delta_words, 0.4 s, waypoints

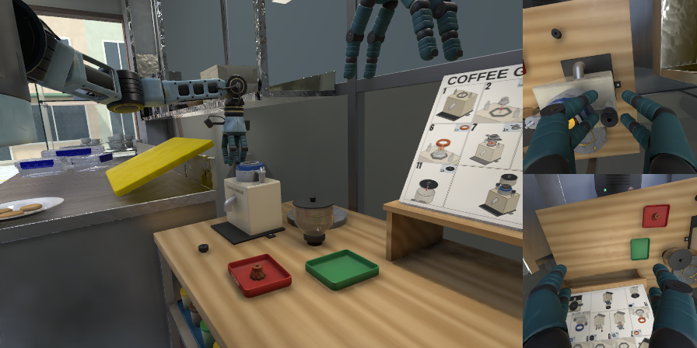R 175 -65 400, 0 100 0, -36 0 93, 112, tips 19 -66 131, 19 66 131, -19 66 131, -19 -66 131. L -93 119 914, -7 100 -3, -37 0 93, 31, tips 19 23 131, 19 -24 131, -19 -24 131, -19 23 131. Base. Camera 324, -1 18 98, 100 6 0

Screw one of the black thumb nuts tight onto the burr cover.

R right 0 tipaway 0 L right 4 near 7 ccw 24 close 1i500500500m500500500r500500500 B500500500
